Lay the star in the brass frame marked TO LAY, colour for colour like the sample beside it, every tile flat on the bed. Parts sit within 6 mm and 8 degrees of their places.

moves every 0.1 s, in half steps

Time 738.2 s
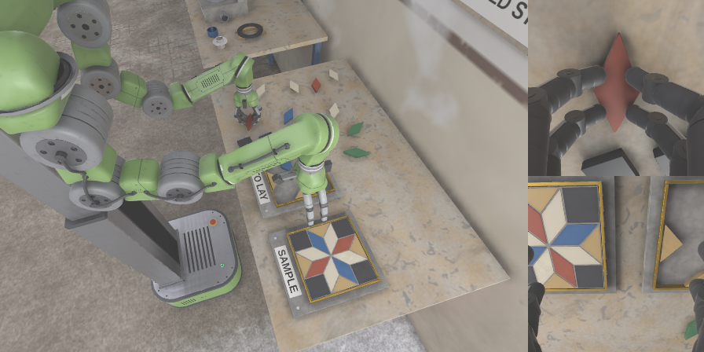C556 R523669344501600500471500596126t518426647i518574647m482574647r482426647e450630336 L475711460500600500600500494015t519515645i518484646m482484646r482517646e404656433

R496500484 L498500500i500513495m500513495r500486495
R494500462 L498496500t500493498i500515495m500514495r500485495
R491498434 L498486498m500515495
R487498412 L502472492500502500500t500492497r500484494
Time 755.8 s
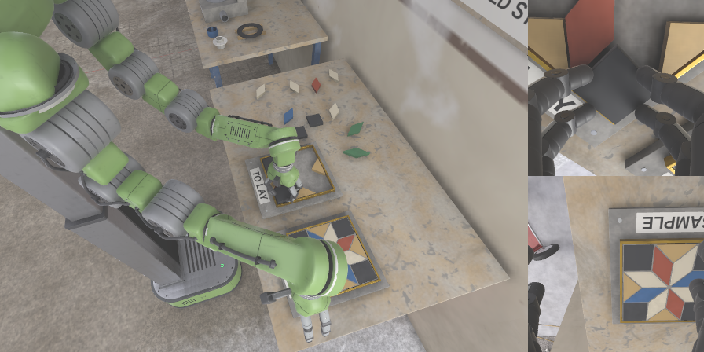C556 R517669279499600500471500596126t518426647i518574647m482574647r482426647e451626315 L508704369500600500588500452033t519523647i518474647m482474647r482525647e439642403

L496510502500504500500
L496508500500506500500r500486496
L498504500t500495498i500510497m500509497r500491497
L498500502500502498500t500501499i500502499m500502499r500498499
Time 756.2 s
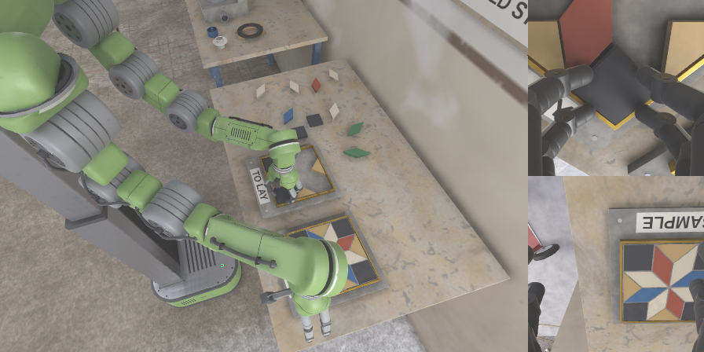C556 R517669279499600500471500596126t518426647i518574647m482574647r482426647e451626315 L508706368500600500586500450033t519523647i518474647m482474647r482525647e439643403

Lt500505500i500498500m500497500r500503500
Lt499506500i500497500m500496500
Lm500496500r500503500
Lt500502500
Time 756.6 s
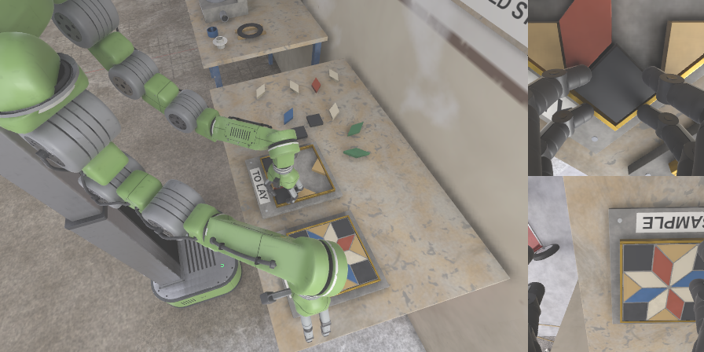C556 R517669279499600500471500596126t518426647i518574647m482574647r482426647e451626314 L508706369500600500586500449041t518529647i518472647m482472647r482528647e438643403

Lm500498500
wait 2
L496488502
L496476502
L498462500m500500499
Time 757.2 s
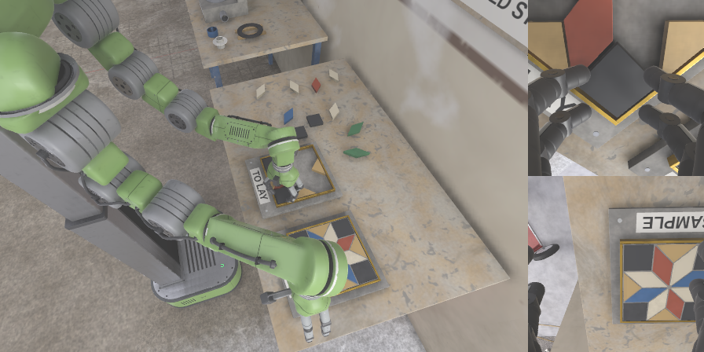C556 R517669279499600500471500596126t518426647i518574647m482574647r482426647e451626314 L508703369500600500586500449042t519529647i518471647m482471647r482529647e438643403

L498456500500500502500m500501500
L498460502
L498472502
L498486502
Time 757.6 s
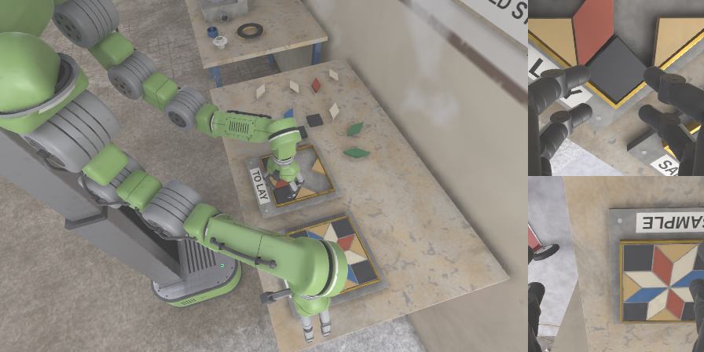C556 R517669279499600500471500596126t518426647i518574647m482574647r482426647e451626314 L508696369500600500586500449042t519529647i518471647m482471647r482529647e439640403

hold
L496498502
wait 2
B506500500
B517500500
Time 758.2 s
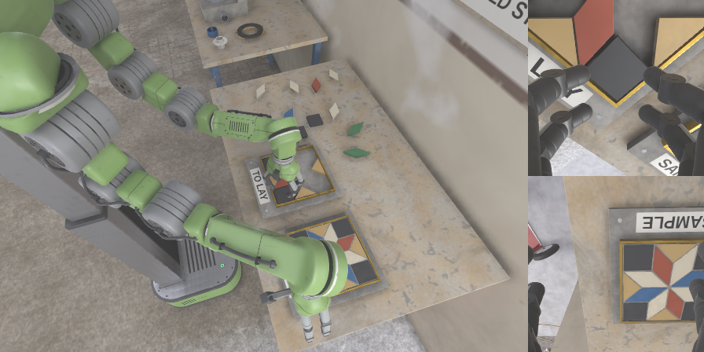C556 R517669279500600500471500596126t518426647i518574647m482574647r482426647e452626315 L508696369500600500586500449042t519529647i518471647m482471647r482529647e440640403

L502500502 B529501500
B539501500
B545501500
B548501500
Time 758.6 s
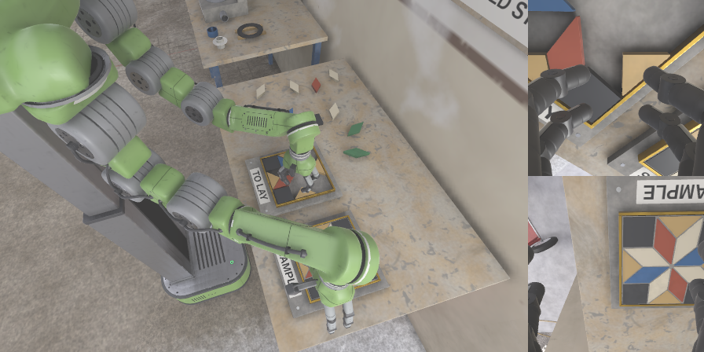C556 R532669284500600500471500596126t518426647i518574647m482574647r482426647e466626319 L523696373500600500586500449042t519529647i518471647m482471647r482529647e454640407

R500500502 B546501500
B541501500
B533500500
B522500500
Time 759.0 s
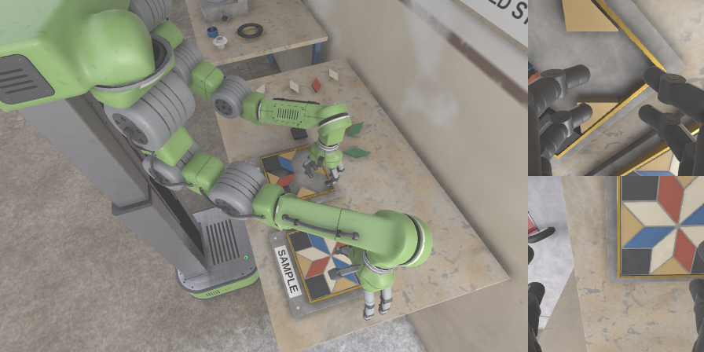C556 R550669290499600500471500596126t518426647i518574647m482574647r482426647e483626325 L541696379499600500586501449042t519529647i518471647m482472647r482529647e471640413

B510500501
hold
hold
hold
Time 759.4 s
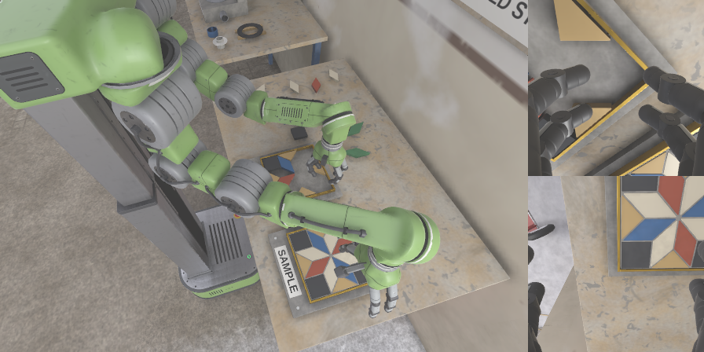C556 R551669291500600500471500596126t518426647i518574647m482574647r482426647e485626326 L542696380500600500586500449042t519529647i518471647m482472647r482529647e473640414

hold
hold
hold
hold
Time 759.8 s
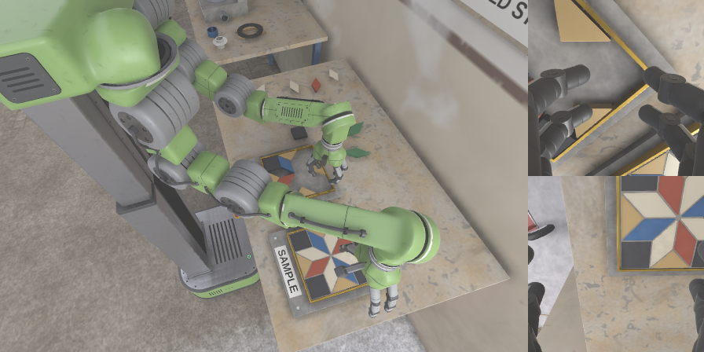C556 R552669291499600500471500596126t518426647i518574647m482574647r482426647e486626326 L543696380499600500586501450042t519529647i518471647m482472647r482529647e474640414

hold
hold
L496498518t500501500i500498500m500498500r500502500
R498498502 L498498538t500507500i500493500m500493500r500507500
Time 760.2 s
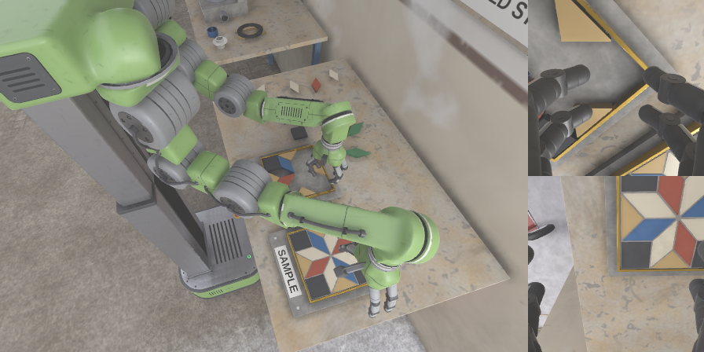C556 R551669291500600500471500596126t518426647i518574647m482574647r482426647e486626326 L543696381500600500586500449042t519529647i518471647m482471647r482529647e473640414

L501500562t500508500i500491500m500491500r500508500
L501498582500502500500i500493500
L499500596
L497502602500502500500
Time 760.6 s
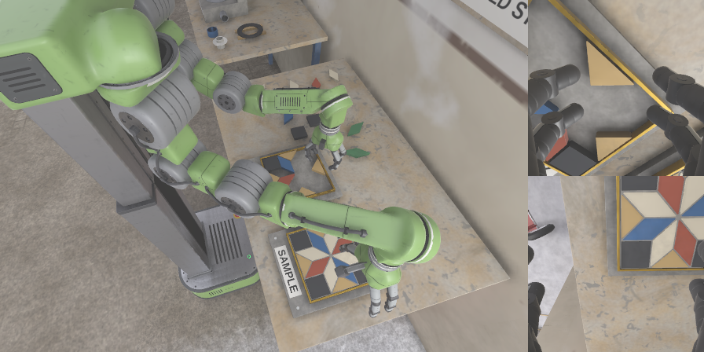C556 R552669291499600500471500596126t518426647i518574647m482574647r482426647e486626326 L543696397500600500586500449058t519537647i518463647m482463647r482536647e470643422

L497506602
L499508602
L499510602502502500500
L499512602
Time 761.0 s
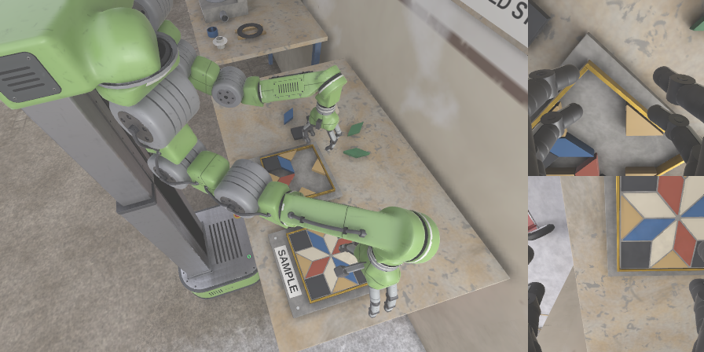C556 R552669291500600500471500596126t518426647i518574647m482574647r482426647e486626326 L543698419500600500585500448058t519537647i518463647m482463647r482537647e467646431

L501510600500502498500
L499508602
L499506604502502500500
L497508600
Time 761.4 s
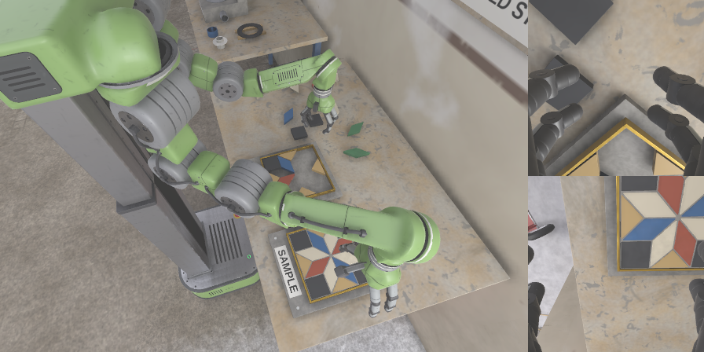C556 R552669291499600500471500596126t518426647i518574647m482574647r482426647e486626326 L543700441500600499585500447058t519537647i518463647m482463647r482537647e466646439

L499516592
L499528580
L499532552500502498500
L498530526
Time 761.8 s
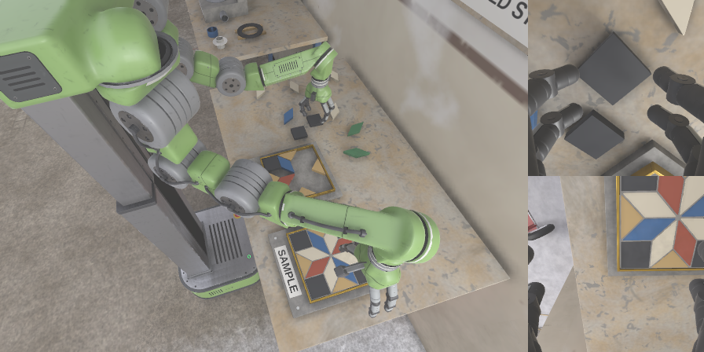C556 R552669291499600500471500596126t518426647i518574647m482574647r482426647e486626326 L543705457500600499584500446058t519537647i518463647m482463647r482537647e467647445

L498516510
hold
hold
L498506500502498500500t500498500i500503500m500503500r500498500
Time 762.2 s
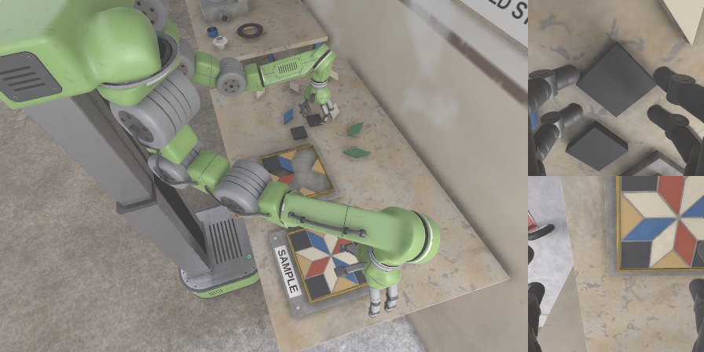C556 R552669291499600500471500596126t518426647i518574647m482574647r482426647e486626326 L543707458500600500584499445058t519537647i518463647m482463647r482537647e466648446

L498516500502496502500t500497499i500505499m500505499r500495499
L498518500t500498500i500502500m500502500r500498500
L498512502t500499500i500502500m500502500r500498500
Lt500495500i500507499m500507499r500493499
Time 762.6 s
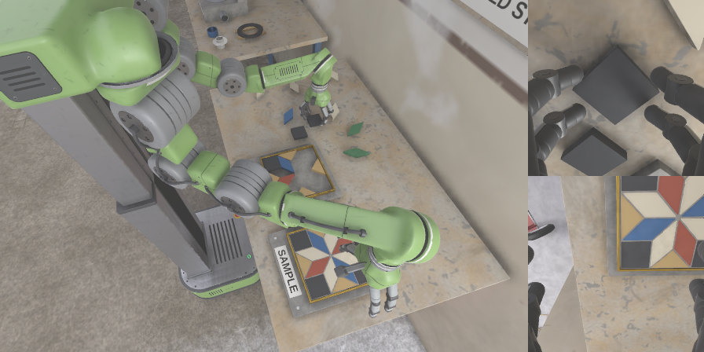C556 R552669291499600500471500596126t518426647i518574647m482574647r482426647e486626326 L543711458499600501585501447053t519535646i518466646m482466646r482534647e467648446

Lt500499500i500501500m500501500r500499500
Lt500496499i500506499m500506499r500494499
Lt500499501i500501501m500501501r500499501
Lt500493500i500507500m500507500r500493500
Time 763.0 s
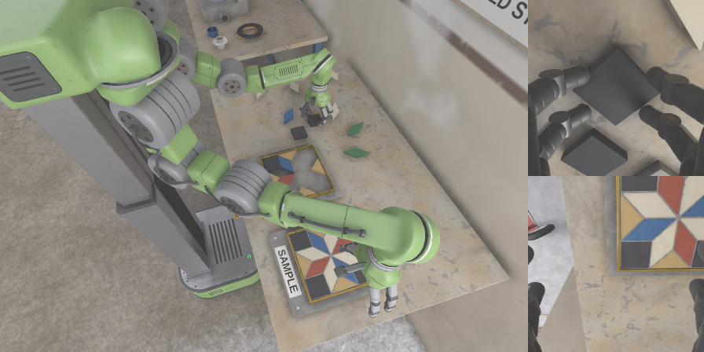C556 R552669291499600500471500596126t518426647i518574647m482574647r482426647e486626326 L543711458500600501585501447044t519531646i518471646m482471646r482529646e467648446

Lt500489501i500511501m500511501r500489501
Lt500488500r500490500
Lt500498499i500505499m500504499r500495499
Lt500497498i500510496m500509496r500490496
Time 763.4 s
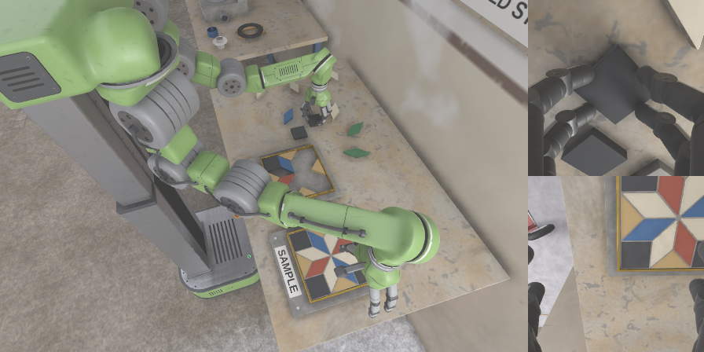C556 R552669291500600500471500596126t518426647i518574647m482574647r482426647e486626326 L543710458500600501585501447033t519524647i518474648m482475647r482526648e467648446

Lt500496497i500511495m500511495r500489495
Li500511496r500488496
Lm500510497
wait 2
L498486498
L498468490
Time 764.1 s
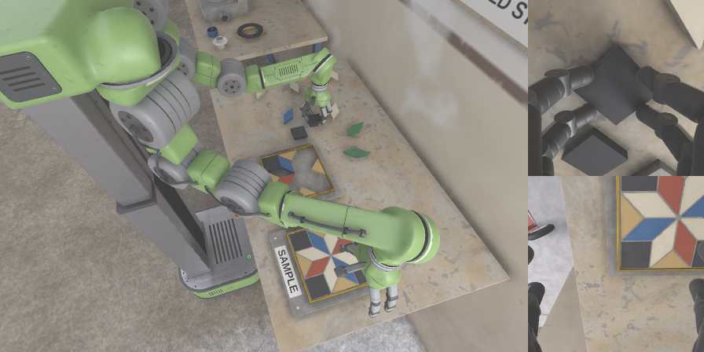C556 R552669291499600500471500596126t518426647i518574647m482574647r482426647e486626326 L543710458499600500585501447033t519524646i518474647m482475646r482526647e467648445

L498448468
L495442444500498500500
L495456418
L495476400500498500500
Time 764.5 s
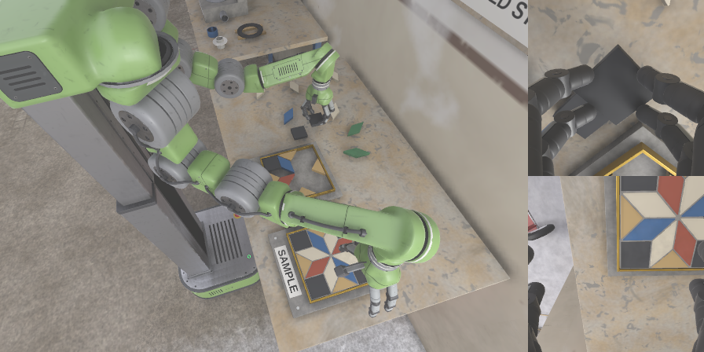C556 R552669291499600500471500596126t518426647i518574647m482574647r482426647e486626326 L543700447500600501585501448033t519524646i518474647m482475646r482526647e466646441

L495490392
L495496390498498500500
L495498392498496500500
L495498392
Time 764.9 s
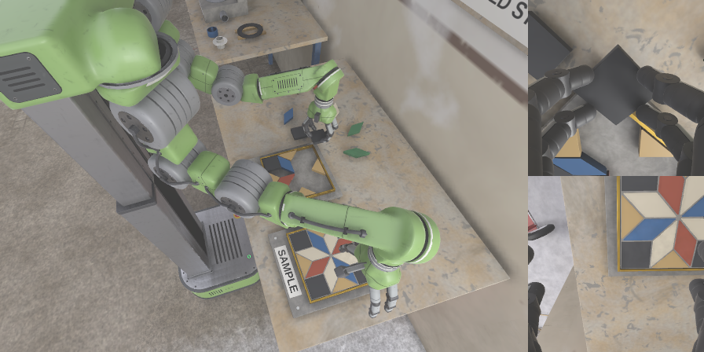C556 R552669291499600500471500596126t518426647i518574647m482574647r482426647e486626326 L542699423500600501586501449033t519524646i518474647m482475646r482526647e466646433

L495496390
L493498390498498500500
L493498390
L493498392498498498500
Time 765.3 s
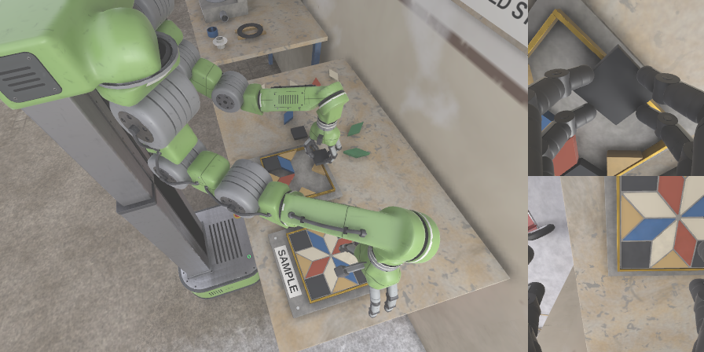C556 R552669291499600500471500596126t518426647i518574647m482574647r482426647e486626326 L542699399499600501587501451033t519524646i518474647m482475646r482526647e469645423

L495502402498498498500
L495506414
L495512438498498500500
L496512464
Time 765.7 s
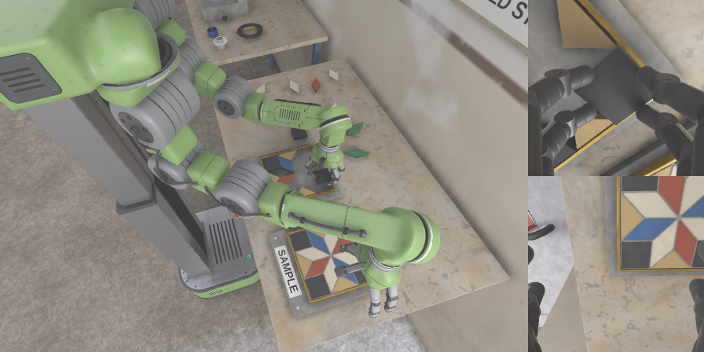C556 R552669291499600500471500596126t518426647i518574647m482574647r482426647e486626326 L542701380500600501588501452033t519524646i518474647m482475646r482526647e472642414

L496508486
hold
L498498502
hold
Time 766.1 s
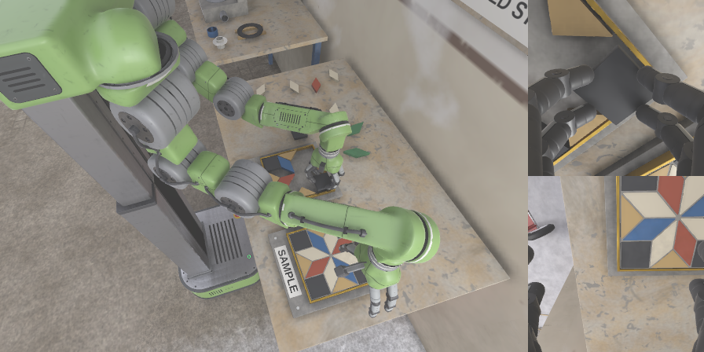C556 R552669291499600500471500596126t518426647i518574647m482574647r482426647e486626326 L541702378500600500588500452033t519524646i518474647m482475646r482526647e472642413

hold
hold
L498498502
L498502502
L496506502
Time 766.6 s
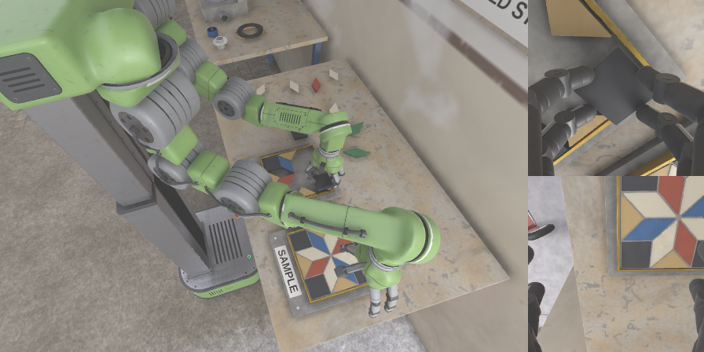C556 R552669291499600500471500596126t518426647i518574647m482574647r482426647e486626326 L542702378500600500588500452033t519524646i518474647m482475646r482526647e472642413

L496506502
L496508502
L498510502
L498510502500504498500
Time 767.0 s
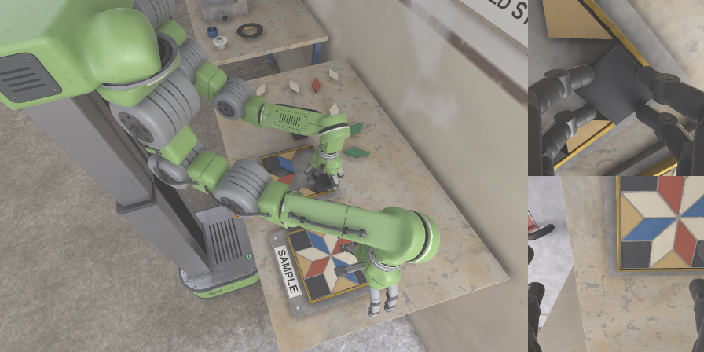C556 R552669291499600500471500596126t518426647i518574647m482574647r482426647e486626326 L541705378500600500588500452033t519524646i518474647m482475646r482526647e472643413

L498508502500506500500t499496499i500510497r500488497
L496504502500504500500t499499500i500507498m500506498r500492498
Lt499503500i500500499m500499499r500499499
Lt499506501i500496500m500495500r500503500
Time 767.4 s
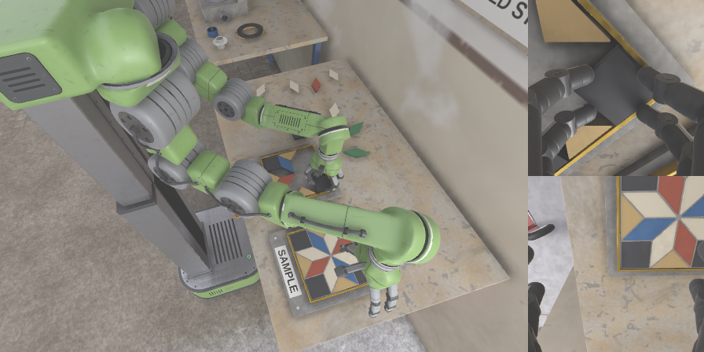C556 R552669291499600500471500596126t518426647i518574647m482574647r482426647e486626326 L541706378500600500586500450034t519525646i518475646m482475646r482527647e472643413

L498498500i500495500r500503500
Lr500504500
Li500498500r500502500
hold
hold
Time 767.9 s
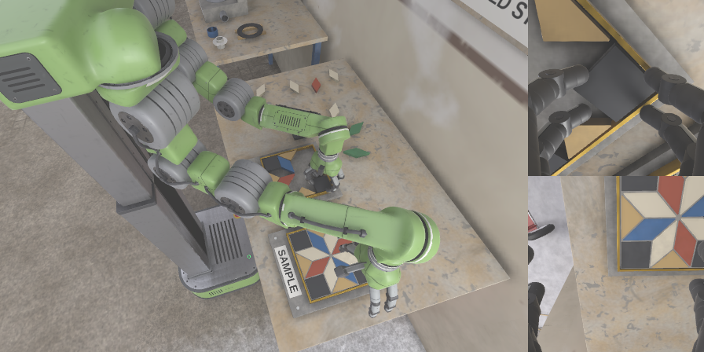C556 R552669291499600500471500596126t518426647i518574647m482574647r482426647e486626326 L542706378500600500586500450044t518530647i518470646m482471646r482530647e472643413

L496484512t500499500i500501500m500501500r500499500
L494470526t500495499i500506499m500506499r500494499
L491468556500498500500t500499500i500501500m500501500r500499500
L485476584500496500500
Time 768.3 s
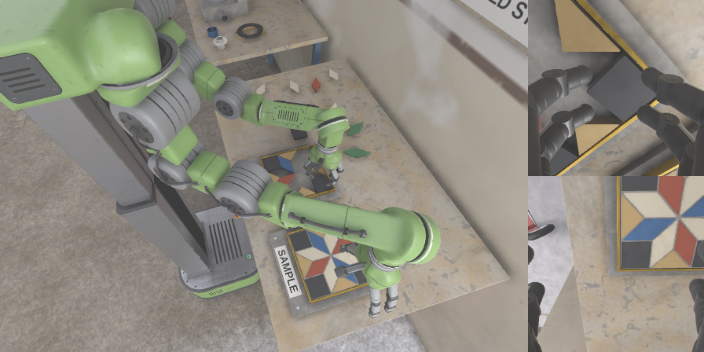C556 R552669291499600500471500596126t518426647i518574647m482574647r482426647e486626326 L541701384500600500587500450038t518527646i518473646m482474646r482527646e470644417

L481486600500494500500
L477494608500494502500
L475500610500496502500
L475500608502496500500
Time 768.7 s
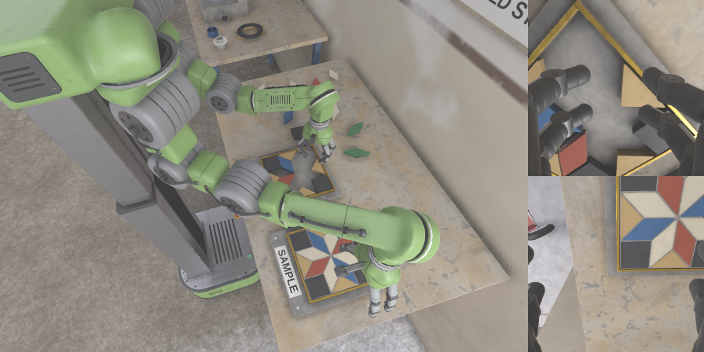C556 R552669291499600500471500596126t518426647i518574647m482574647r482426647e486626326 L536700406500600499589499453041t518528647i518472646m482472646r482528646e462649427

L473500606502496500500
L471500608502494502500
L467502606
L465500606500496500500
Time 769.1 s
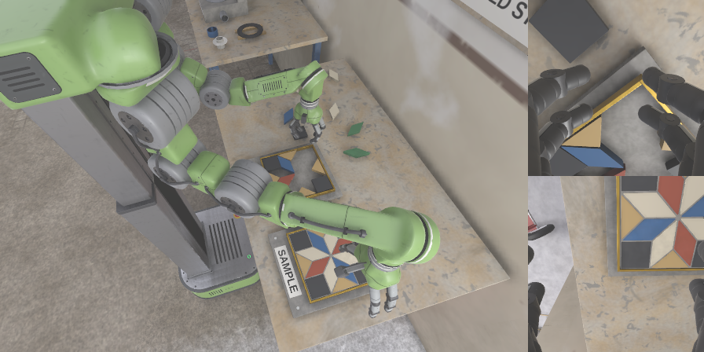C556 R552669291499600500471500596126t518426647i518574647m482574647r482426647e486626326 L530700429500600499590500456041t518528647i518472646m482472646r482528646e454651436

L463500606500496500500
L461500604502496500500
L459500602502496502500
L457500601502496502500
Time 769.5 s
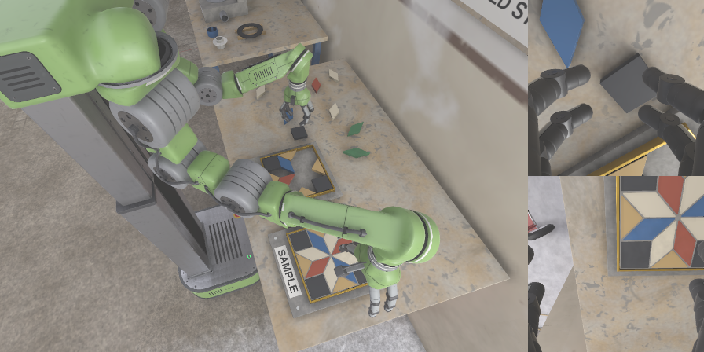C556 R552669291499600500471500596126t518426647i518574647m482574647r482426647e486626326 L522700451500600499591499459041t518528647i518472646m482472646r482528646e447652442

L453500601502496500500
L451500601502496500500
L449500599502496500500
L445500597502496502500
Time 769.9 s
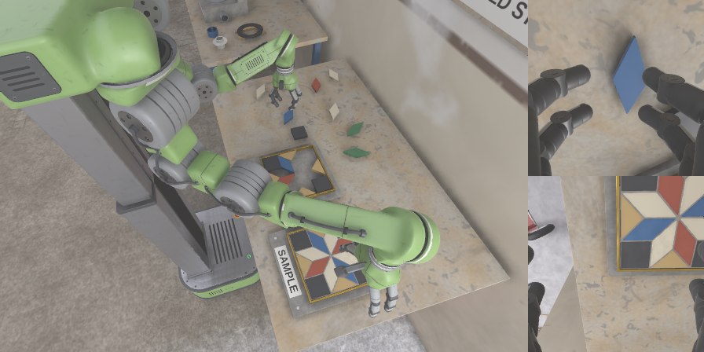C556 R552669291499600500471500596126t518426647i518574647m482574647r482426647e486626326 L512700472501600499593499462041t518528647i518472646m482472646r482528646e441652445

L441500595500496502500
L439500591500496500500
L437500589502496500500
L437502589502496500500
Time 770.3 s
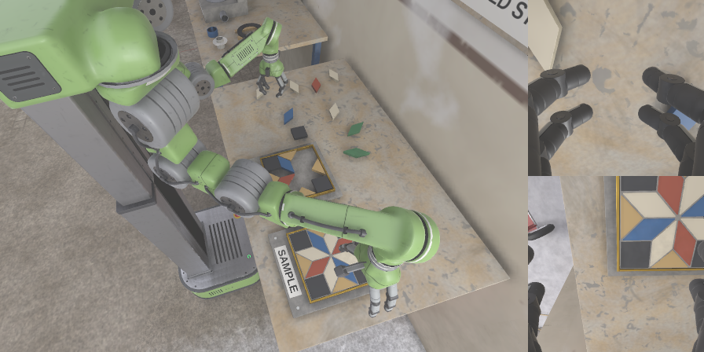C556 R552669291499600500471500596126t518426647i518574647m482574647r482426647e486626326 L499700492501600499594499465041t518528647i518472646m482472646r482528646e437652448

L437516583502496502500
L443528571502496502500
L461534546
L480532524502498500500
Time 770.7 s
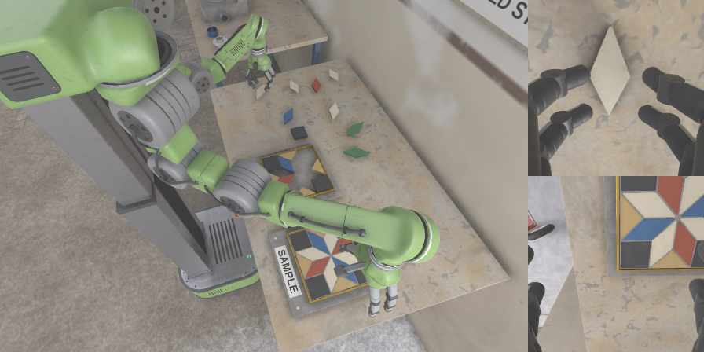C556 R552669291500600500471500596126t518426647i518574647m482574647r482426647e486626326 L487705506500600499594500467041t518528647i518472646m482472646r482528646e435653451

L492520508
hold
L498500498
hold
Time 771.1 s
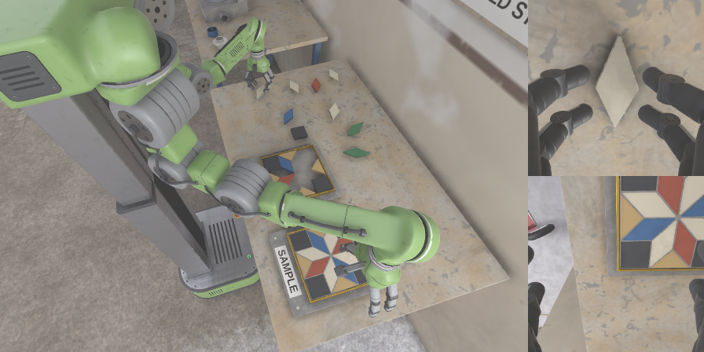C556 R552669291499600500471500596126t518426647i518574647m482574647r482426647e486626326 L487708507500600500595500468041t518528647i518472646m482472646r482528646e434654451

Lt500497500i500502500m500502500r500497500
L498506498500502500500i500503500m500503500
L498514496t500494498i500508498m500508498r500491498
L498514496500502500500t500497500i500503500m500503500r500496500
